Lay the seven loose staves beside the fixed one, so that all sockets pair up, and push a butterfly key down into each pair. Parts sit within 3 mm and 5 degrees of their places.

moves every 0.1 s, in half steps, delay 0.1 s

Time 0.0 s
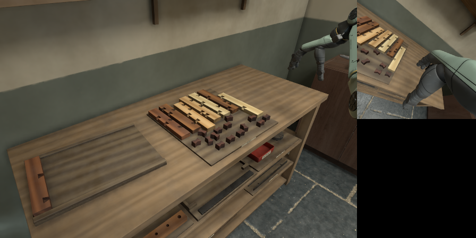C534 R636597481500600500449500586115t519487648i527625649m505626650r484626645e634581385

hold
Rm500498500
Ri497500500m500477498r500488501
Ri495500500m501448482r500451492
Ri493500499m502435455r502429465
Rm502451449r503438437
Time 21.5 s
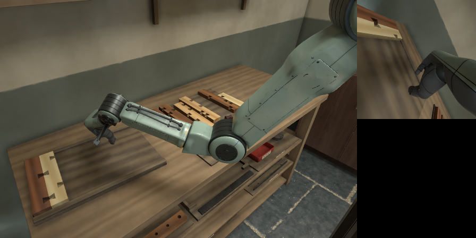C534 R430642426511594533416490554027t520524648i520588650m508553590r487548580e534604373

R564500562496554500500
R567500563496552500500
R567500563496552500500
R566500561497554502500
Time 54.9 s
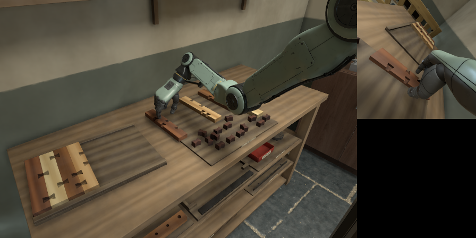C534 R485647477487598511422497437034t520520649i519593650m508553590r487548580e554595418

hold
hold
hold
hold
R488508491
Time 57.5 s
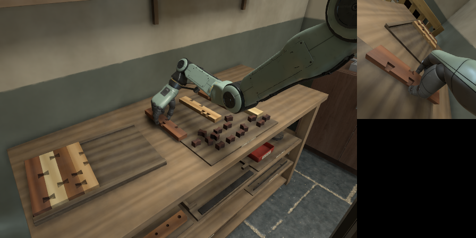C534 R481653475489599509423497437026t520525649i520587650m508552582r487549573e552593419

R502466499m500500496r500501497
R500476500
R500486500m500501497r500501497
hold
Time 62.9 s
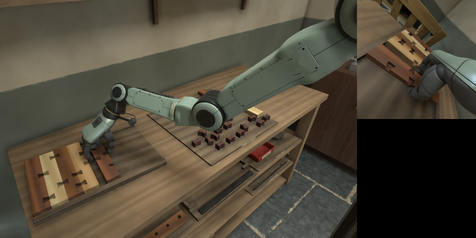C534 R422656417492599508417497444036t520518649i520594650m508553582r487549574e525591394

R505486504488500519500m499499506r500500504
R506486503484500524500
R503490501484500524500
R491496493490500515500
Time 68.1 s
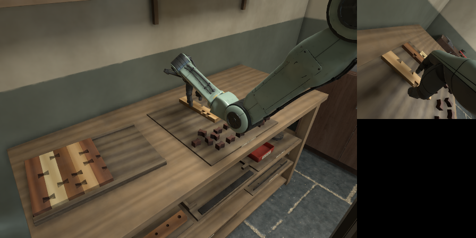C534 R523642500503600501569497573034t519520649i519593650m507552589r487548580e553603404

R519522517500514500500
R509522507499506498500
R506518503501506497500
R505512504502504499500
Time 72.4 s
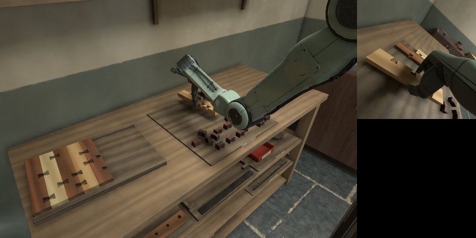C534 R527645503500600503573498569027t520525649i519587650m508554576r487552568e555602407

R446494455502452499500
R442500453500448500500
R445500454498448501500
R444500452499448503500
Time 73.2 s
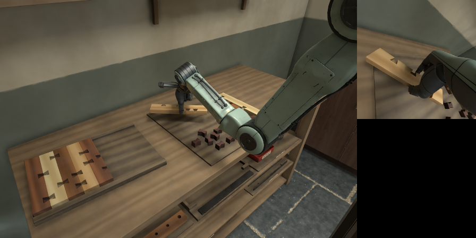C534 R502643483499600503503497600027t520525649i519587650m508554576r487552568e561611389

R442500453499446503500
R442498453499448503500
R442498453498448501500
R442500453498448501500
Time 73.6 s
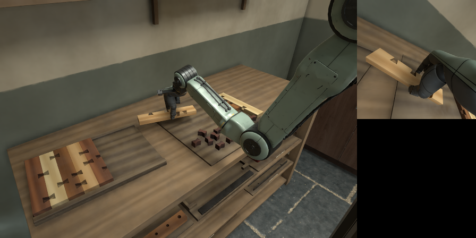C534 R489643472497600502463497593027t520525649i519587650m508554576r487552568e563613385

R442500453499448503500
R442500453498446501500
R442500453498446501500
R442500453498448501500
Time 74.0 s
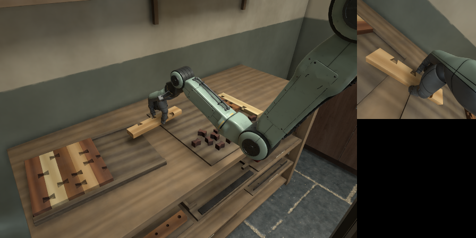C534 R476643461497600501428497570027t520525649i519587650m508554576r487552568e561612385

R440498454498448501500
R440498454498446501500
R442500453498446501500
R442498453498448501500
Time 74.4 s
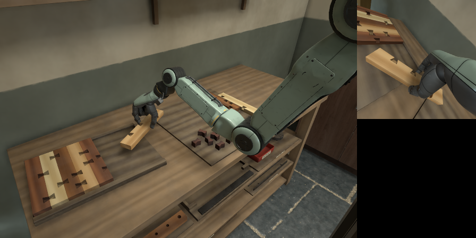C534 R463643450497600500406498535027t520525649i519587650m508554576r487552568e556610388

R442498453498448501500
R440498454497448499500
R440498454497448499500
R442498453498446501500
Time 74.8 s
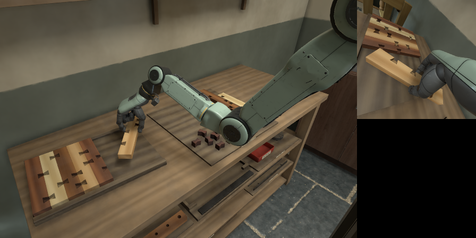C534 R449643440498600499400498495027t520525649i519587650m508554576r487552568e547605393

R443498455498446501500
R442498453497448499500
R447500457497452499500
R462508471498468501500
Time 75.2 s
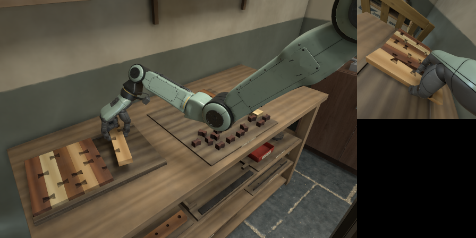C534 R437643429500600498411499455027t520525649i519587650m508554576r487552568e534595399

R483518487498486501500t502533490
R494520494500492500500
R495514496500494500500
R495510496
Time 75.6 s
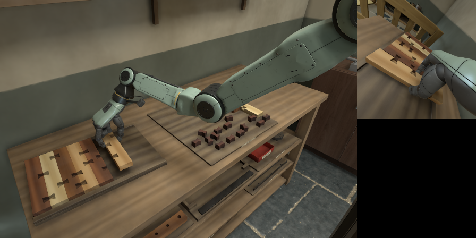C534 R432647426500600497417499444026t519525649i519587650m508554576r487552568e527589401

R496506498500498500500
R500502500
hold
hold
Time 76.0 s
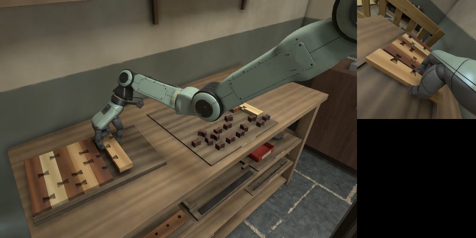C534 R432649425500600497418499443026t519525649i519587650m508554576r487552568e525588401

hold
hold
R501506497502502503500
R502514496505502504500
R503520498504502502500
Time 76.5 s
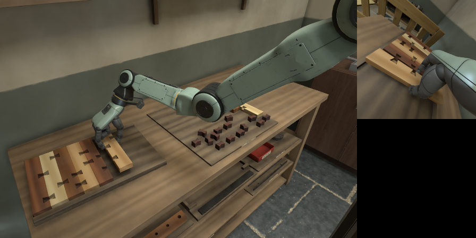C534 R432649425499600498417498444026t519525649i519587650m508554576r487552568e526589400

R500518500
R502512499
R502506496
R504502495499500498500
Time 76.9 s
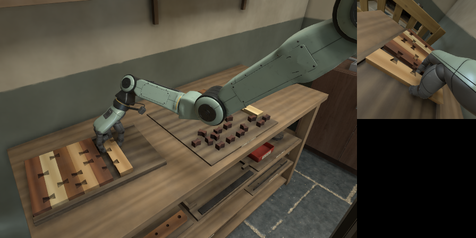C534 R432653425498600500417498444026t519525649i519587650m508554576r487552568e528591399

R504502495
R502504499496500498500
R498508501494500497500
R498506504
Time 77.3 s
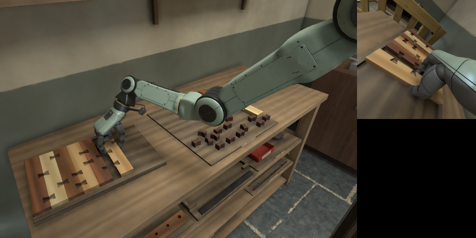C534 R433654424499600498417498444026t519525649i519587650m508554576r487552568e527591399

R498504504t502525494i504475494
Rt500509499i501491499
Rt499500500i500501500
Rt500499500
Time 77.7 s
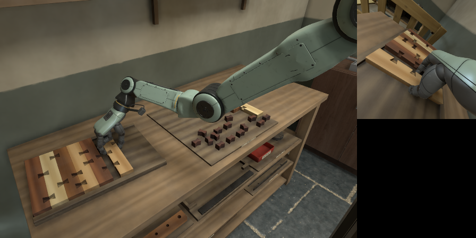C534 R433655425500600496417498444027t519525649i520588650m508554576r487552568e526589401

Ri500501500
Rt500500499
Rt500498500i500502500
Rt500495500i500505500m500499504r500498503
Rt500495500i500505500m500498508r500497507
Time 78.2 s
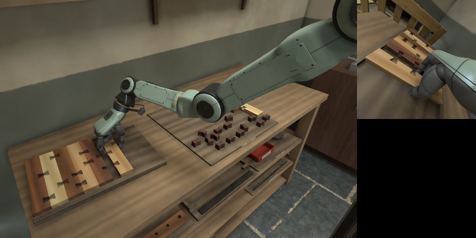C534 R433655425500600496417498444031t519522648i519590650m508554576r487552568e526589401

Rt500498500i500502500m500498509r500497508
R502500499498500501500i500499500m500499508r500498508
R503492501492500510500m500500506
R505486504486500520500t500501500r500500503
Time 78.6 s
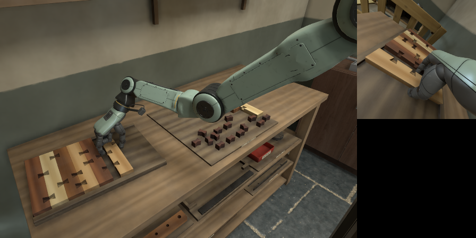C534 R433655425500600496417497444035t519519649i519594650m508552585r487549576e526589401

R505486504485500525500r500500502
R503488501484500524500m500500501
R491494493489500513500
R481498488
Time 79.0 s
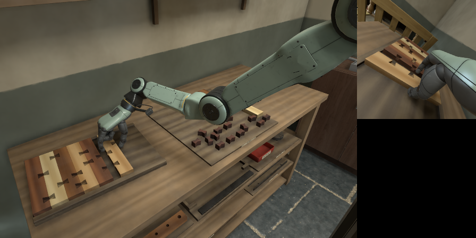C534 R433652425483597485419478446034t519519649i519593650m508552589r487548579e532592402

R476500484
R476500484
R483500487
R490500494t500501500
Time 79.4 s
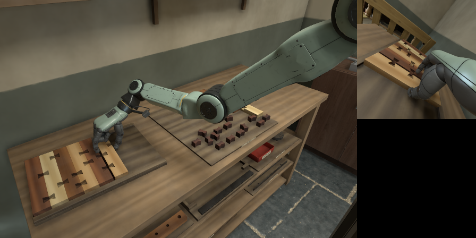C534 R428652422482597483419476446035t519519649i519593650m508552589r487548580e529590402

R496498498
hold
R500490500502500499500t500502500
R501480502504500495500
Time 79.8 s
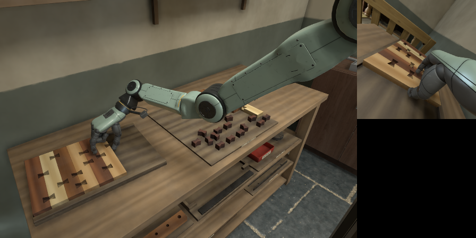C534 R427652421482597484419476446035t519518649i519593650m508552589r487548580e528590402

R500468500509500488500
R498462497511500484500
R496472498507500489500t500499500
hold
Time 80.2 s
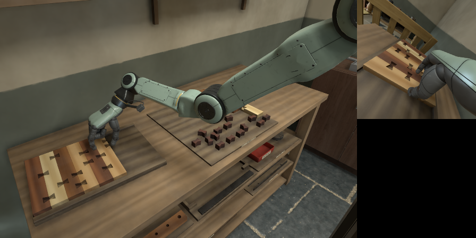C534 R427646421489599489418485445033t519520649i519593650m508552589r487548580e527590400

hold
hold
R518488515500512500500
R539478530500526500500
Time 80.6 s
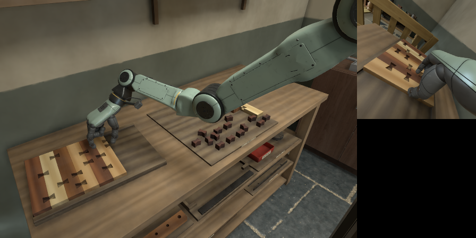C534 R427645421491599490418487445034t519519649i519593650m508552589r487548580e526589400

R557484545500538500500
R568496555502546499500
R573502561501550497500
R574502563501552497500
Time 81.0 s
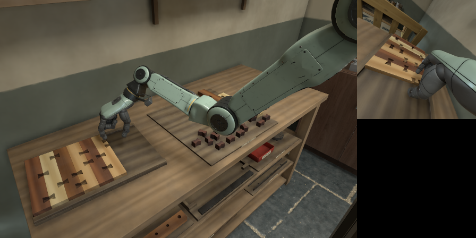C534 R438641431489599494406488469034t519519649i519593650m508552589r487548580e539600397

R574502563501554497500
R574500563501554497500
R575500565501552497500
R575502565501552497500
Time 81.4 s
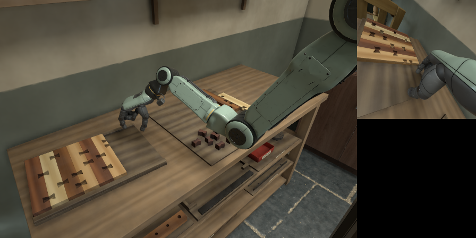C534 R455642445489599498401489510034t519519649i519593650m508552589r487548580e553608391

R574502563502554496500
R574500563502554496500
R574500563501554497500
R574502566501554497500
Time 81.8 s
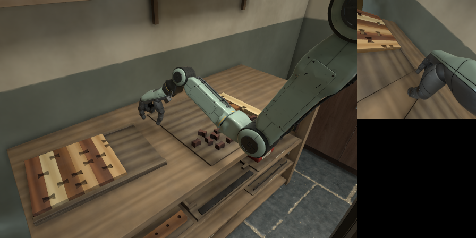C534 R472642459490599502413490549034t519519649i519593650m508552589r487548580e562612387

R574502566500552496500
R574500566500552496500
R574500566501554497500
R575500565501554497500
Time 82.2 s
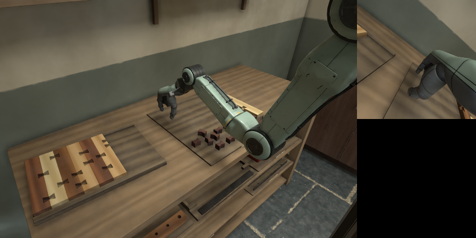C534 R488642473493600505439492579034t519519649i519593650m508552589r487548580e566613386

R575500565500554496500
R574500566498554497500
R574500566499554498500
R574502566501554497500
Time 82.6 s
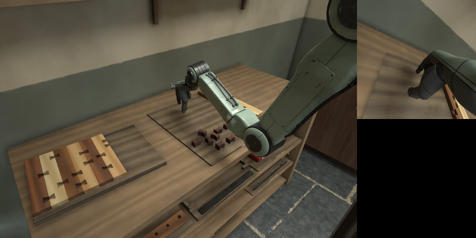C534 R505641488496600505477494597034t519519649i519593650m508552589r487548580e566612389

R575500567500554496500
R574500566498552497500
R574500566499554498500
R575500567499554498500
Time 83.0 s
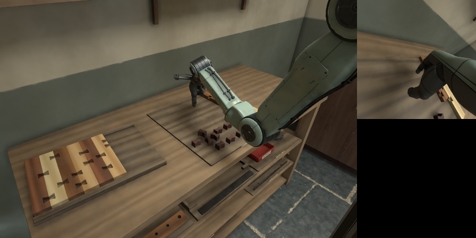C534 R522642502499600505517495598034t519519649i519593650m508552589r487548580e564609398

R575500567499554498500
R576500566499554498500
R575500565497552499500
R569502562497550499500
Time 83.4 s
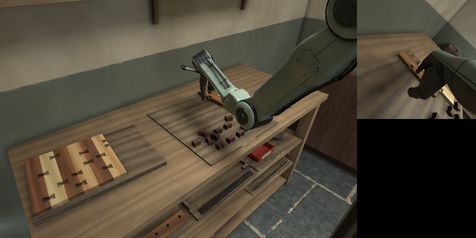C534 R539642517501600504556496583034t519519649i519593650m508552589r487548580e562602411

R549510543499534498500
R524520521501516497500
R510524508501508497500
R506518506500506500500
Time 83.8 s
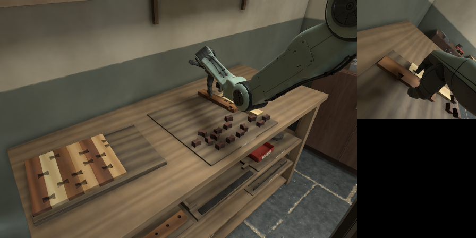C534 R550645526502600502576498565034t519519649i519593650m508552589r487548580e561594422

R505512504
R504508502500502500500
hold
R500500500
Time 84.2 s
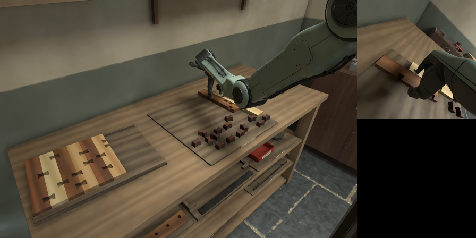C534 R551648527502600502578498563034t519519649i519593650m508552589r487548580e561592424

hold
hold
hold
R498506497t500503500i500496500
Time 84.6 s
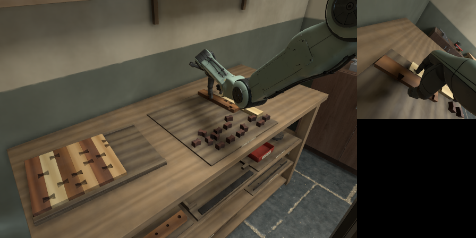C534 R551648528502600502578497563034t519519649i519593650m508552589r487548580e561592424

R496510493500498500500t500505500i500495500
R498514492i500495500
R499518494t500504500i500496500
R499518498i500496500
